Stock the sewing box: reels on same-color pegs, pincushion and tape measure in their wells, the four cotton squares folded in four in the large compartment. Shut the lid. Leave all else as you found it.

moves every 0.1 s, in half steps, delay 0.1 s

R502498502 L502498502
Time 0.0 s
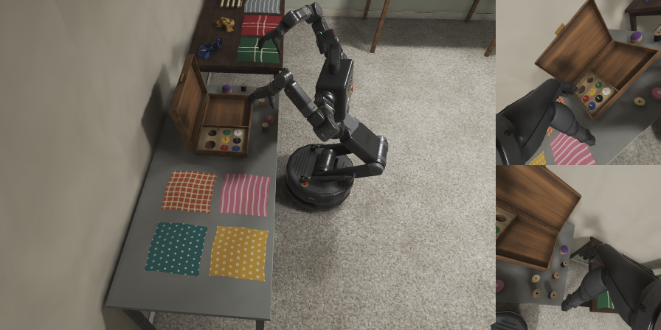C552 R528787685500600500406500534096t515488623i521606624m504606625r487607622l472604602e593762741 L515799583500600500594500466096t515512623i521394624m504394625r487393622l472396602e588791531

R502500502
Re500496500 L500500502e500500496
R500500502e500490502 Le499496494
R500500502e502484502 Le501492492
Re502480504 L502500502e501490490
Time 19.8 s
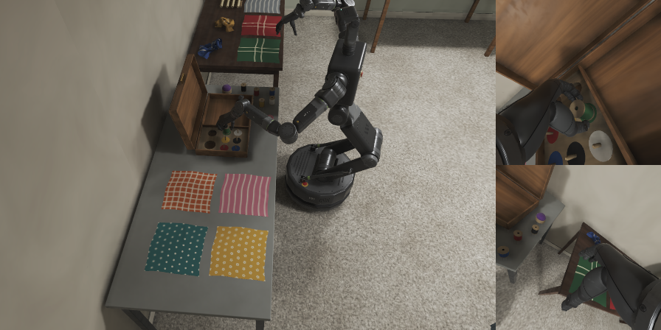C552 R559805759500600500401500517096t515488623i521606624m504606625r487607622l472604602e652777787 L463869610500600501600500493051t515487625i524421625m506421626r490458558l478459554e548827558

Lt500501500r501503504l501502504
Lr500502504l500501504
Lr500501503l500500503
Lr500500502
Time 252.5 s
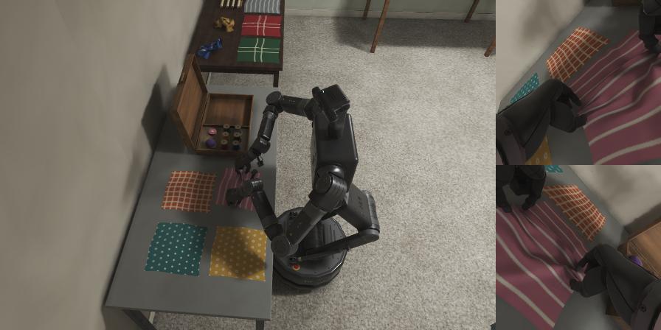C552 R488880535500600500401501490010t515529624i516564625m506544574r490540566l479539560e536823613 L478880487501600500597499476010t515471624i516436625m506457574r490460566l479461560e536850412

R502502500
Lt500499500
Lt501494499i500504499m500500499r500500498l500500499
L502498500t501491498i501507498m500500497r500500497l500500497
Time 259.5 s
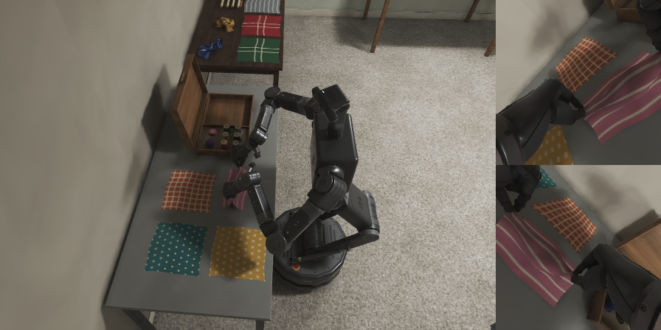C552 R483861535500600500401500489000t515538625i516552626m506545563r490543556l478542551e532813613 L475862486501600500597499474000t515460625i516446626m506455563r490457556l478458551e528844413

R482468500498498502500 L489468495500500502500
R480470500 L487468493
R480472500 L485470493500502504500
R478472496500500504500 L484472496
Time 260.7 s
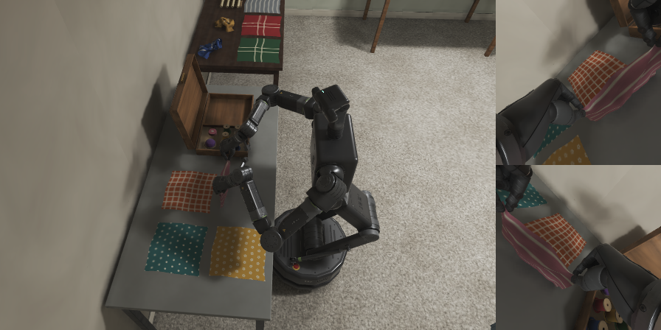C552 R467847534493600499401492487000t515538625i516552626m506545563r490543556l478542551e527808610 L463847483494600502596506472000t515460625i516446626m506455563r490457556l478458551e522837413

R488488497 L492488497500500504500
R494492499 L496492498
R498496500
hold
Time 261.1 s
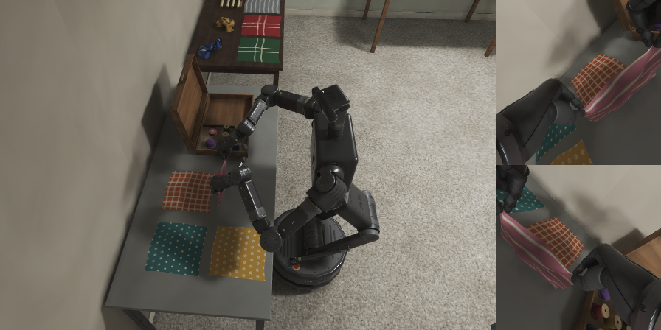C552 R464845533491600498401491487000t515538625i516552626m506545563r490543556l478542551e527807609 L461845482492600502596508472000t515460625i516446626m506455563r490457556l478458551e522836413

hold
hold
hold
hold
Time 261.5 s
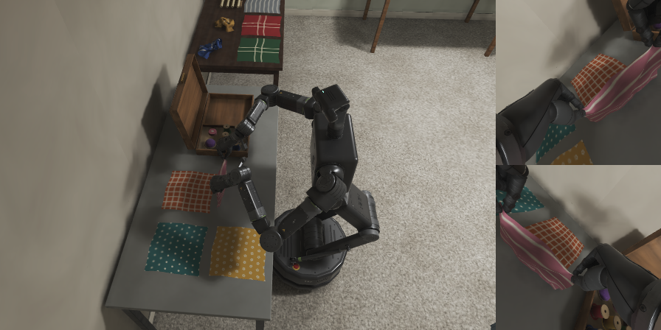C552 R464845534491600498401491487000t515538625i516552626m506545563r490543556l478542551e527807609 L461845482492600502596509472000t515460625i516446626m506455563r490457556l478458551e522836413

hold
hold
R504500500500498502500 L504500500
R508504499 L506504499500500502500
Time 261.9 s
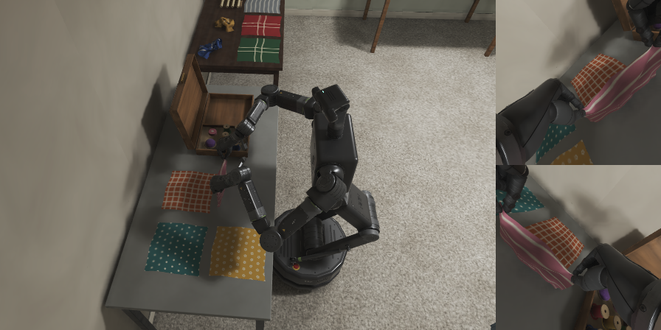C552 R464845534491600498401491487000t515538625i516552626m506545563r490543556l478542551e527807610 L461845483492600502596509472000t515460625i516446626m506455563r490457556l478458551e522836413

R514510499500500502500 L512510499500500504500
R518516498500500504500 L518516500500500504500
R522520500501500506500e509508509 L522520500502500504500
R524524500499500506500 L524524498503500506500
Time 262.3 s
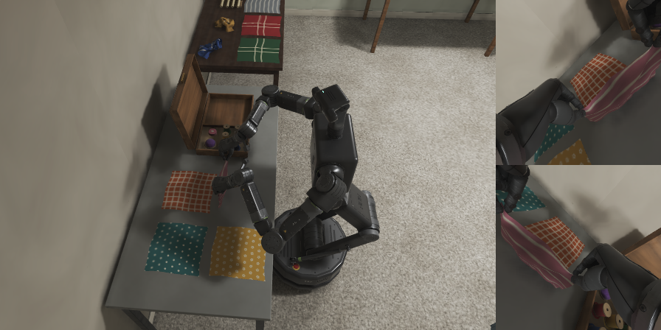C552 R467849533488599499402488486000t515538625i516552626m506545563r490543556l478542551e528809611 L464849482489599503595511472000t515460625i516446626m506455563r490457556l478458551e525838411

R524524500499500506500 L524524498503500506500
R526526500 L526526498501500506500
R526526500500500504500 L524524500501500506500
R526526500501500506500 L526526500501500506500
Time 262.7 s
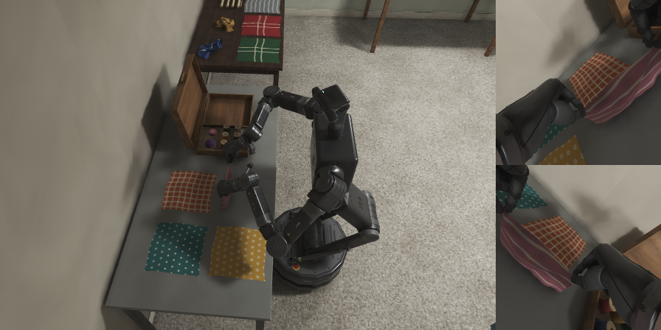C552 R472854533485599498402485486000t515538625i516552626m506545563r490543556l478542551e531813613 L468854482485599504595516472000t515460625i516446626m506455563r490457556l478458551e530842408

R526526498501500506500 L526526498502500504500
R524524500499500506500 L526526498502500504500
R526526498 L526524498500500504500
R526524500498500504500 L526524500501500506500
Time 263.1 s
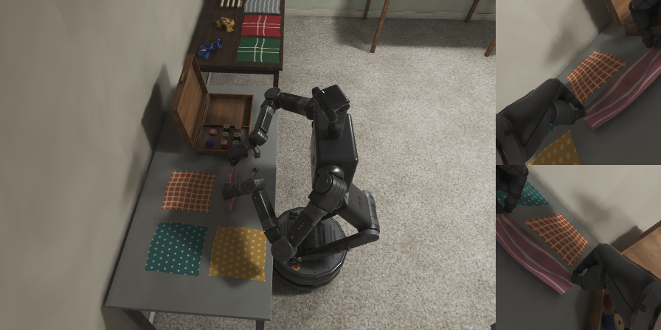C552 R477860533481598497403481486000t515538625i516552626m506545563r490543556l478542551e534817614 L473860482482598505594519472000t515460625i516446626m506455563r490457556l478458551e536845405

R526524498500500504500 L526524500
R526526500500500504500 L526526498502500504500
R528526497500500504500 L526526498502500504500
R526526500498500504500e513514505 L526526498501500506500
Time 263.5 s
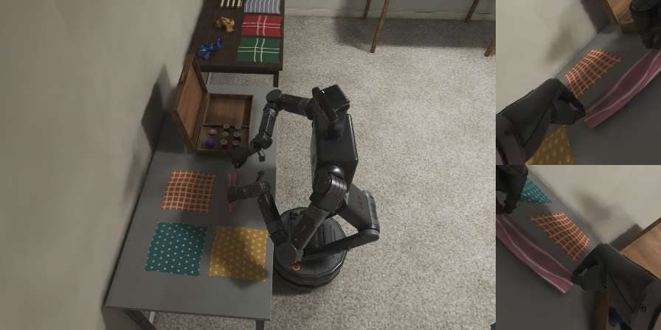C552 R482866532478597497404478486000t515538625i516552626m506545563r490543556l478542551e536821614 L479866481479597507594522473000t515460625i516446626m506455563r490457556l478458551e542848403

R526524500498500504500 L526524500
R528524499500500504500 L528522499500500504500
R530522497500500504500 L528522499502500504500
R530522497498500504500 L530522497502500504500e529502485
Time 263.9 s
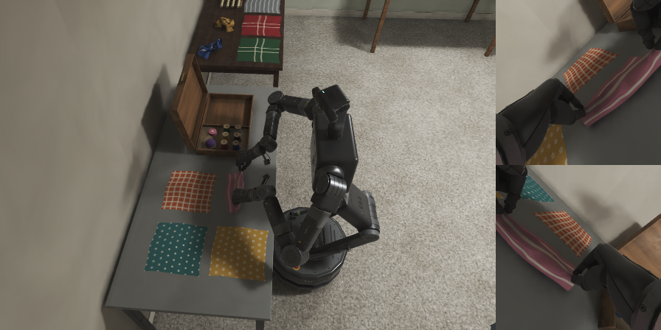C552 R487870532475597497404475486000t515538625i516552626m506545563r490543556l478542551e539825615 L483870481476597507593525473000t515460625i516446626m506455563r490457556l478458551e548850400

R530520497498500504500 L532520497500500504500
R530518499500500504500 L532518497500500504500
R532518499500500504500 L532518499
R534516499500500504500 L532516499502500504500
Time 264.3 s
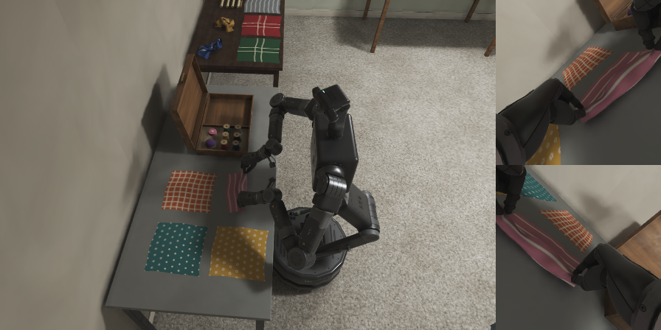C552 R493874532472596497405472486000t515538625i516552626m506545563r490543556l478542551e542829615 L490874481473596508592528473000t515460625i516446626m506455563r490457556l478458551e554851398

R534516497498500504500 L532516499
R534514497 L534516497500500504500
R528512499500500502500e510510501 L530512497
R524510500500500502500e506506501 L524510498500500502500
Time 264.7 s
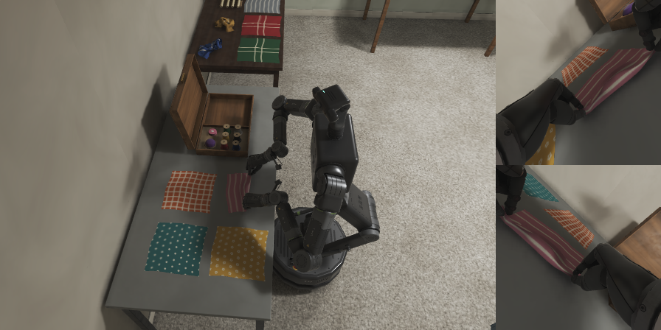C552 R500878531470595496406470487000t515538625i517552626m506545563r490543556l478542551e545832616 L496878480471595508592530473000t515460625i516446626m506455563r490457556l478458551e560852396

R516508498500500502500 L516506500
R510506499 L510506501
hold
R502500500 L500500500
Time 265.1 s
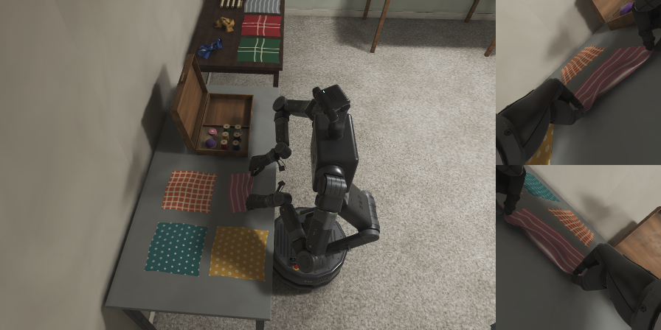C552 R502879531469595496406469487000t515538625i517552626m506545563r490543556l478542551e546833615 L499879480471595508591531474000t515460625i516446626m506455563r490457556l478458551e562852396

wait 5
R498500500 L498500500
R496500500
hold
hold
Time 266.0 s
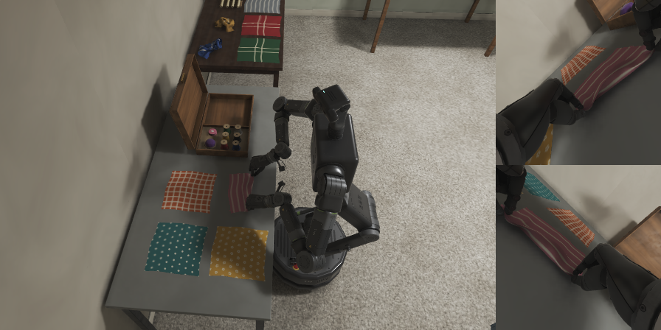C552 R502879531469595496406469486000t515538625i517552626m506545563r490543556l478542551e546833615 L498879480471595508591530473000t515460625i516446626m506455563r490457556l478458551e562852396

hold
Rt502523491i504479491m500500501r500500501 Lt502479491i504522491m500500501r500500501
Rt501511495i501491496m500499505r500499502l500500502 Lt501490496i502510496m500501505r500501502l501502502
Rt500498498i499508500m500498508r500498505l501497505 Lt500503498i499496499m500500506r500501505l500501504
Rt500493499i499510500m500500506r500498508l501497507 Lt500508499i499491499m500502508r500502505l500502505
Rt500492500i499511500m500500506 Lt500509499i499490499m500500507
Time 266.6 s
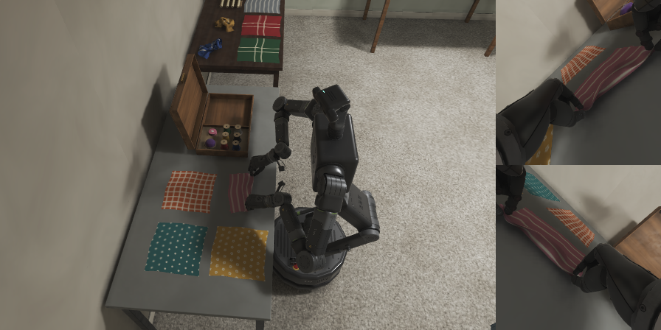C552 R502879531469595496406469486000t515537624i516557625m506543570r490541561l478539556e546833615 L498879480471595508591531474000t515463624i516444625m506456569r490458560l478460555e562852396

Rt500494501i499506500m500499503r500499505l501500504 Lt500507500r500500502l500500502
Rm500500503r500500502 Lt500502501i500497501r500500502l501500502
Lt500500501i500500501r500500502
Lr500500502l501500502
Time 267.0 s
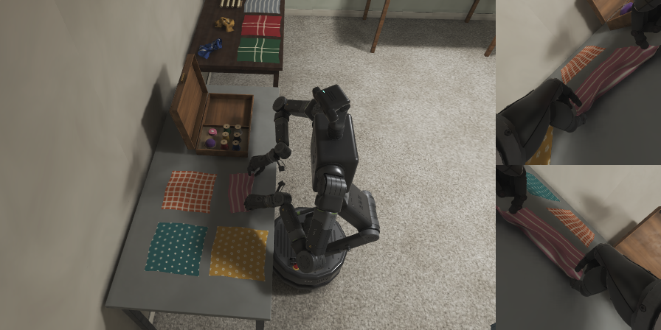C552 R502879531469595496406469487008t515531625i515563625m506544574r490541566l479539560e546833615 L498879480471595508591531473007t515469625i516437626m507456574r490459564l479461558e562852396

Lr500500502l500500502
hold
Lr500501501
Lr500501501
R502498500t500498500i500502500 Lt500502500i499498500
R506498499t500492500i500508500 L504498500t500507500i499493500
R512498499t500491500i500509500 L510498499t500509500i500491500
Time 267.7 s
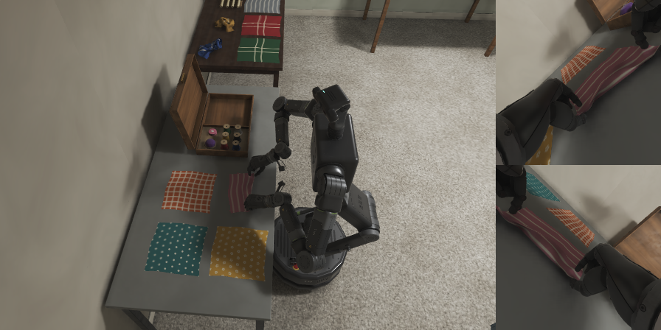C552 R503879531470595496406469487015t515526625i515567625m506544574r490541566l479539560e546833615 L499879480471595508591531474013t515473625i515433626m507456574r490460566l478461560e563852395

R520498500 L520498498i500493500
R528496499 L528498497
R530490499500496498500 L532492495
R524482498502494496500 L527484493500502498500
